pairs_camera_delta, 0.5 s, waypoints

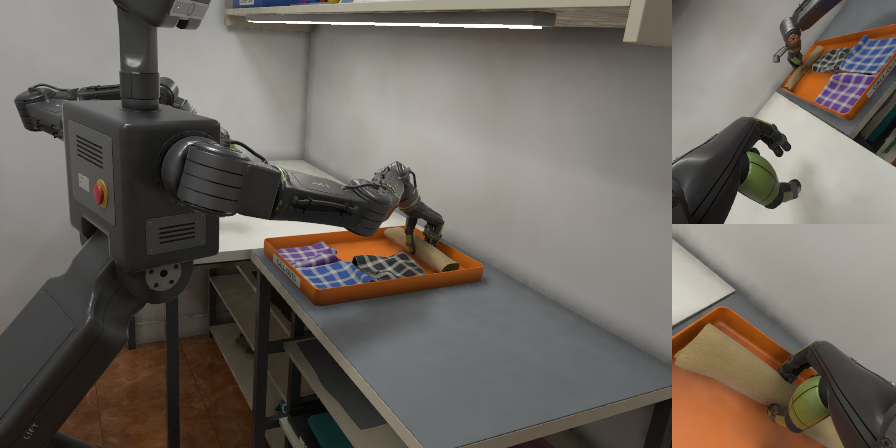R 220 60 1472, -1 95 32, 90 -13 42, 27, tips 15 19 124, 24 60 126, 7 61 126, -10 43 56, -22 42 51. L -302 -142 1463, 5 91 42, -99 11 -12, 40, tips 15 -19 124, 24 -74 125, 7 -74 126, -10 -40 66, -21 -39 60. Base. Camera 1318, 7 -95 -30

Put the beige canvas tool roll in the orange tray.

R: position x=+0 y=+2 z=+0 rotation rx=-0.1 ry=-0.1 rz=+0.2 grip=-15 thumb thumb_x=+1 thumb_y=+13 thumb_z=-2 index index_x=-1 index_y=-4 index_z=-2 middle middle_x=-1 middle_y=-3 middle_z=-2 ring ring_x=+0 ring_y=+0 ring_z=+0 little little_x=+1 little_y=-1 little_z=+0 | L: position x=+0 y=+0 z=+0 rotation rx=+0.0 ry=+0.6 rz=+0.2 grip=-1 thumb thumb_x=+0 thumb_y=-1 thumb_z=+0 index index_x=+1 index_y=+1 index_z=+1 middle middle_x=+0 middle_y=+0 middle_z=+0 ring ring_x=+0 ring_y=+0 ring_z=-1 little little_x=+0 little_y=+0 little_z=+0 | base forward=+0 left=+0 turn_left=+0.0
